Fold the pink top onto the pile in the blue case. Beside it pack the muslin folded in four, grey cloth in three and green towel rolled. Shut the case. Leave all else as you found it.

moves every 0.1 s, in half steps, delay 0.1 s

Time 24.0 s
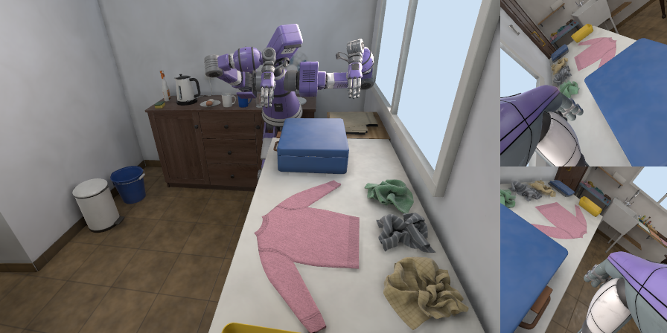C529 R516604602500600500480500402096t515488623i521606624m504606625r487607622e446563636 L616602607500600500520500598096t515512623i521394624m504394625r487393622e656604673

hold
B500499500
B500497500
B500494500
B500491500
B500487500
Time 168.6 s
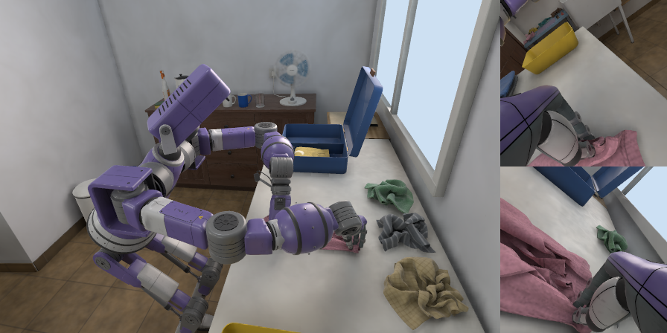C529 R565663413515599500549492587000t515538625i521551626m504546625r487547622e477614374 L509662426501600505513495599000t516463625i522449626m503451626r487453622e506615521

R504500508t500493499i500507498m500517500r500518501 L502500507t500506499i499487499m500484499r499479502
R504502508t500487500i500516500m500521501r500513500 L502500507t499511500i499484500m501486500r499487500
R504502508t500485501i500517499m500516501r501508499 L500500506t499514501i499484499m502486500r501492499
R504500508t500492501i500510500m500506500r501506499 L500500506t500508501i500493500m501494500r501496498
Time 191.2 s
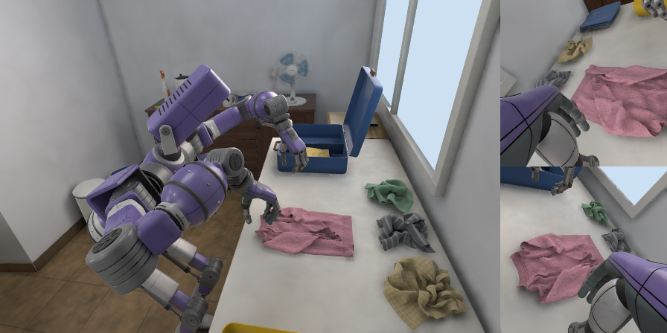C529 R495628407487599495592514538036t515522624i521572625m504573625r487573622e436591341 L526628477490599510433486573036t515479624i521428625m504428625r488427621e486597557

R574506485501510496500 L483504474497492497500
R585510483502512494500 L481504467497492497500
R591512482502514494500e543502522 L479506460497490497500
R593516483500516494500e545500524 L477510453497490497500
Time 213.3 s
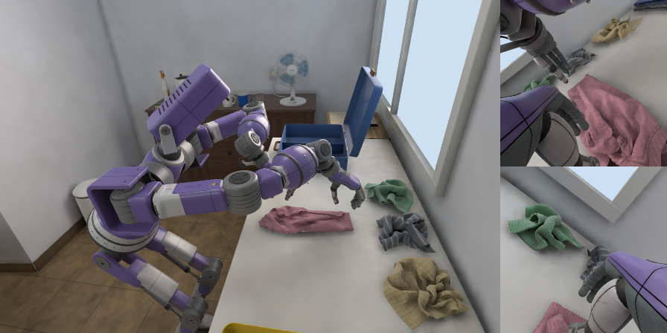C529 R569650449499600501598502482040t515520624i521574625m504574625r487575622e486604405 L515648461502600499403502526040t515480625i521426626m504425625r487425622e497600543

R475470473499492502500 L496478513501512503500
R462456461499486502500 L494468519501518503500
R453452456499482502500 L495464524503522505500e471486539
R447450454499482502500 L496464526503524505500e469488539
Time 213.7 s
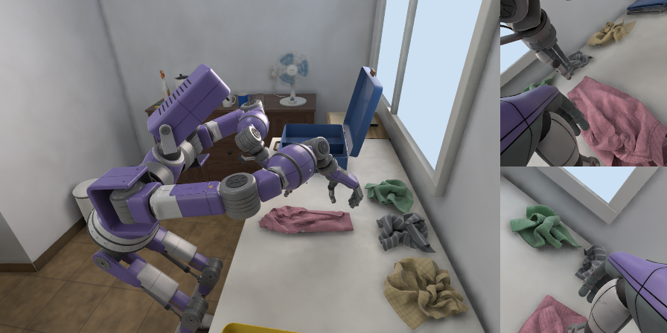C529 R564643443498600500599502489040t515519624i521574625m504574625r487575622e484601392 L514643464500600500406500535040t515481625i521426626m504425625r487425622e493598550

R443450453501480504500e468472421 L496464526503524505500e469490539
R441458454501480504500 L494468525503526505500
R437464455501480504500 L496470526503526505500
R431474458499480504500 L498474527503524505500
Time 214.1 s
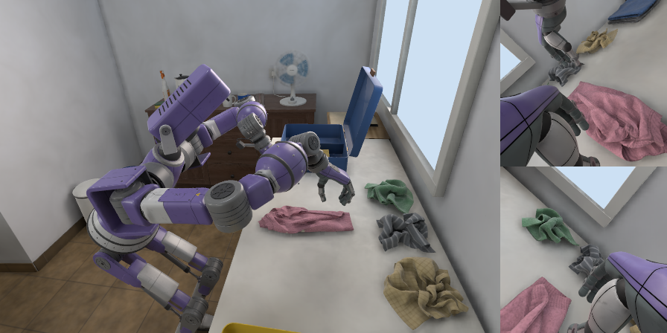C529 R551634433496600499600504503040t515519624i521574625m504574625r487575622e477596376 L512636470497600502414496552040t515481625i521426626m504425625r487425622e486597557

R429480459499478504500 L498478527503522505500
R424486462500478506500 L497482524503520505500
R423490464500480508500e453494441 L499484523503516503500
R420492467498482508500 L499486523503514503500
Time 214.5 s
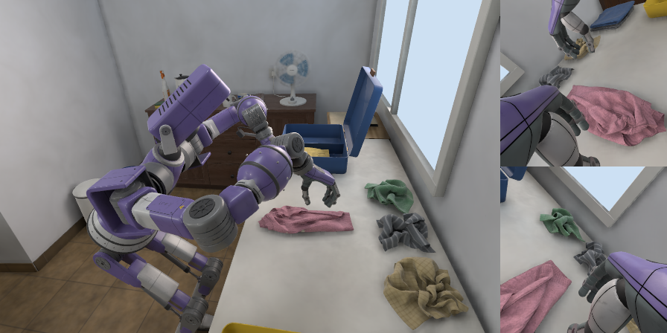C529 R538630426495600498598506516040t515519624i521574625m504574625r487575622e470596365 L512632474494600504423493563040t515481625i521426626m504425625r487425622e483597561

R419494471498482506500 L500488521503514503500
R418494472498482506500 L500490519503512503500
R420496475500482508500 L500490519503512503500
R419496479500482508500 L500492519503512503500
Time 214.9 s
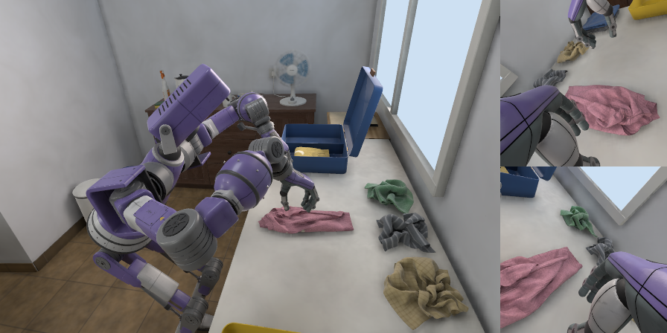C529 R521628419491600496595509529040t515519624i521574625m504574625r487575622e460596354 L512629479493599507429490570040t515481625i521426626m504425625r487425622e480598563

R420498481498484506500 L501496517503512503500
R431498487499486504500 L500498513503510503500
R449500490499490504500 L501498509502506501500
R472500495 L501500504502504501500
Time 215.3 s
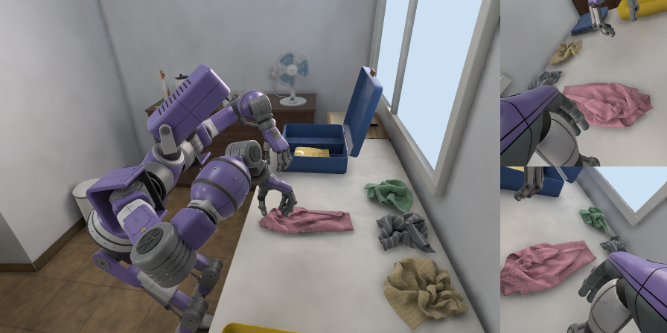C529 R504628415489599494590513541040t515519624i521574625m504574625r487575622e449598345 L512628483491599510436487576040t515481625i521426626m504425625r487425622e479598565

hold
R500500500 L500500500
Re499494502
hold
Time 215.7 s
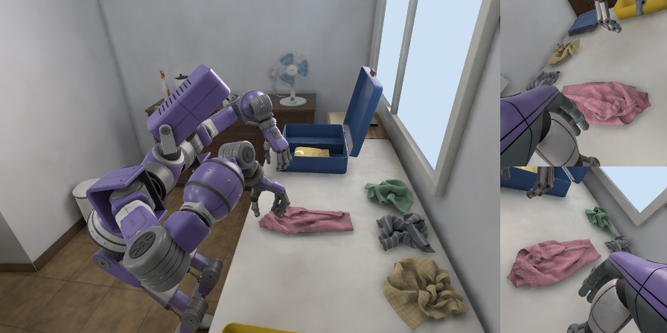C529 R501628414488599493590514542040t515519624i521574625m504574625r487575622e448597345 L512628483491599511437486577040t515481625i521426626m504425625r487425622e479599565

L500500500
R504500501502498501500t500503500i500499500m500498500r500497500 L501500498t500502500i500498500m500498500r500498500
R523500507502494501500t500504500i500500501m500500501 L504502493498504499500t500505500i500495500m500495500r500495500
R545502512501490498500t501514498i500494500m500497500 L507504485498512499500
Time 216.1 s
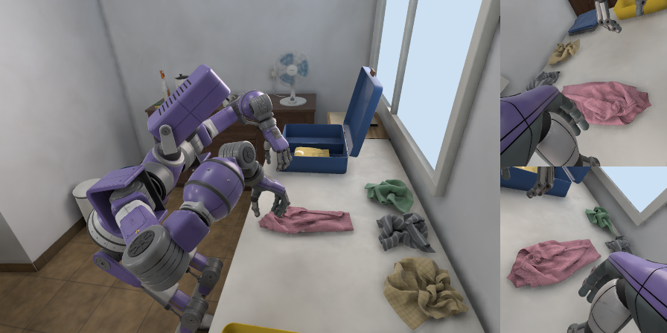C529 R502628414487599494589514543038t515521624i521574625m504573625r487573622e449597346 L512628483492599511437486577042t515482625i521424626m504424625r487424622e479599565

R565506520501484498500t500501500i500497500m500499500 L511506478496518499500
R576508524503480497500t500508498i500495499m500496499 L515508473496520499500
R580510527503478497500t499494501i500501500m500500501e549510536 L514512469496522499500
R583512530503478497500m500501500e548506540 L515516467496524499500
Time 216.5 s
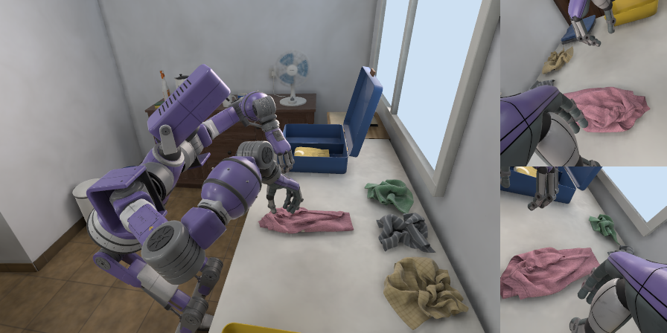C529 R514629418489599493585513551028t516527623i521570625m504571625r487572622e456599350 L514629479493599510446488583049t515485625i521421625m504421626r487420622e481599563

R580516531503478497500m500501500 L514520469496524499500e518502483
R579518535504478495500 L514524469495526496500
R574522538504476495500 L513526466495526496500
R572526539504474495500 L513528464496526499500
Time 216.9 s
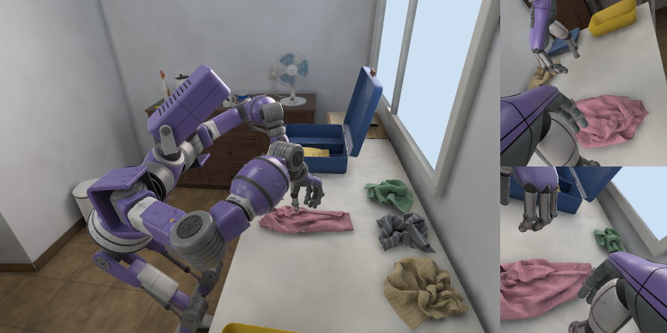C529 R531632425492599494575510565034t515523624i521571625m504571625r487572622e467601360 L517633472496600508462491592050t515485625i521421625m504420626r487420622e486600558

R569528542504474495500 L516530463496528499500
R565532546504474495500 L514534462494528498500
R560536550504478495500 L514536462494526498500
R555542553506480495500 L514538462494522498500
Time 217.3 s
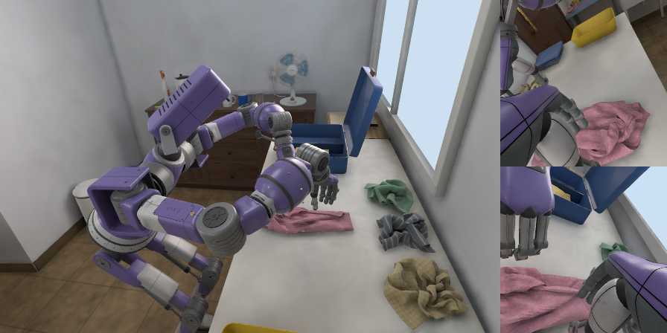C529 R547638435495600496560506580034t515522624i521571625m504571625r487572622e479607377 L520641463499600505483495598050t515485625i521421625m504420626r487420622e492605551

R548552548506482495500 L513542464494518498500
R541560544506482495500 L510548468494518500500
R528570532504484495500e514532542 L507558479494516500500e509526484
R514576517503488497500 L504568489496510499500e504526493
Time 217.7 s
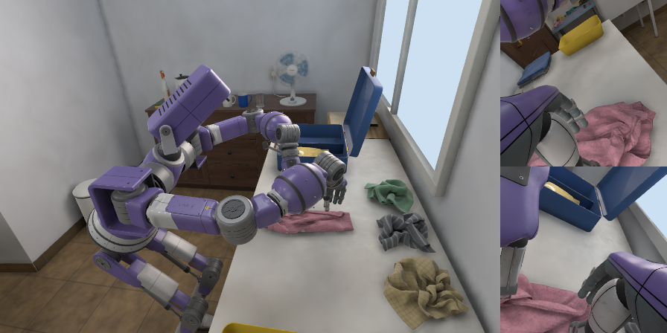C529 R556650445498600500549501587034t515522624i521571625m504571625r487572622e484614390 L523650456499600501497499600050t515485625i521421625m504420626r487420622e496610547

R505568506 L501564496498504499500
R502552501 L500550500498502499500
R500528500 L499528502
hold
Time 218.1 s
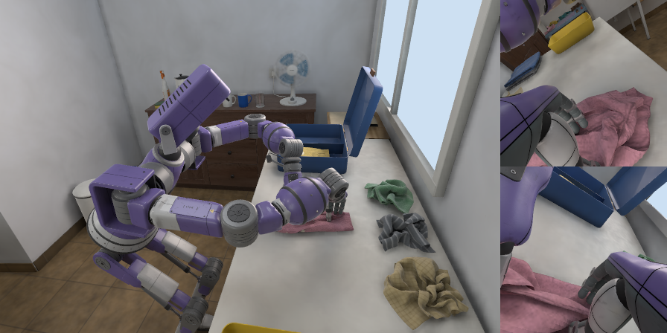C529 R558663446499600501546500589034t515522624i521571625m504571625r487572622e484619391 L523662455500600499501501600050t515485625i521421625m504420626r487420622e496615547

L500502500
hold
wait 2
Rt501501500r500499500 Lt500497500i500501500m500501500r500501500
Rt500505500i500496500m500496500r500495500 Lt500493500i500505500m500505500r500505500
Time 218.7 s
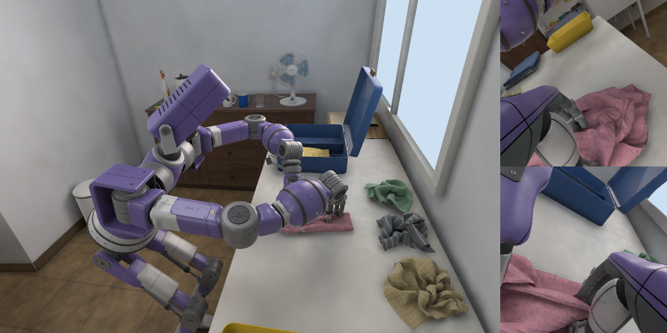C529 R557663446499600500546500589034t515523624i521571625m504571625r487572621e484619391 L523662455500600499501501600049t515485625i521421625m504420626r487420622e496615547

hold
Rt500505500i500496500m500496500r500495500 Lt500495500i500505500m500505500r500505500
Rt500504500i500496500m500496500r500495500 Lt500496500i500505500m500505500r500505500
Rt500504500i500496500m500496500r500495500 Lt500496500i500505500m500505500r500505500
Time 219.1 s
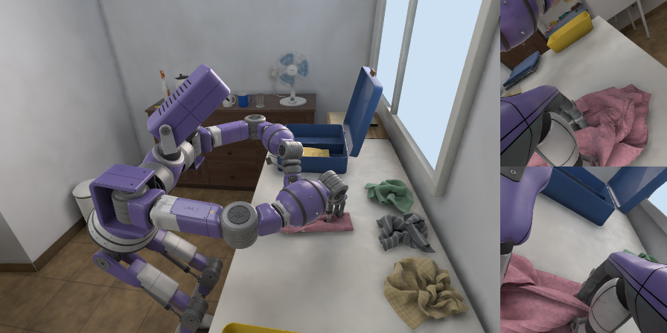C529 R557663446499600500546500589023t515529624i521566625m504566625r487565622e484619391 L523662455500600499501501600036t515478625i521427626m504427626r487426622e496615547

Rt500504500i500496500m500496500r500495500 Lt500496500i500506500m500505500r500505500
Rt500504500i500496500m500496500r500495500 Lt500495500i500506500m500506500r500505500
Rt500504500i500496500m500496500r500495500 Lt500495500i500506500m500506500r500505500
Rt500504500i500496500m500495500r500495500 Lt500495500i500506500m500506500r500505500
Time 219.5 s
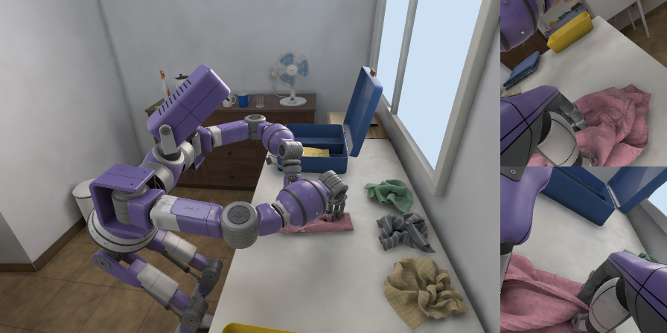C529 R557663446499600500546500589013t515533624i521561625m504561625r487559622e484619391 L523662455500600499501501600023t515473625i521435626m504434626r487433622e496615547

Rt500504500i500496500m500495500r500495500 Lt500495500i500506500m500506500r500505500
Rt500504500i500495500m500495500r500495500 Lt500495500i500506500m500506500r500505500
Rt500504500i500495500m500495500r500495500 Lt500494500i500506500m500506500r500506500
Rt500505500i500495500m500495500r500495500 Lt500494500i500506500m500506500r500506500
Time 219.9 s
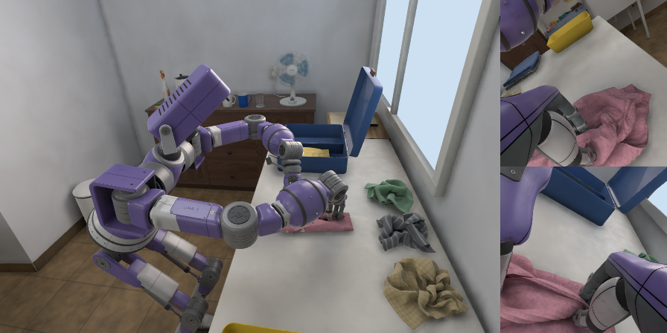C529 R557663446499600500546500589002t515538624i521556625m504555625r487552622e484619391 L523662455500600499501501600010t515467625i521442626m504441626r487439622e496615547

Rt500505500i500495500m500495500r500495500 Lt500494499i500507499m500506499r500506500
Rt500506500i500494500m500495500r500496500 Lt500493499i500507499m500506499r500506500
Rt500507500i500493499m500494500 Lt500493499i500507499m500506499r500506500
Rt500507498i500495498m500498499 Lt500498499m500506499r500506499
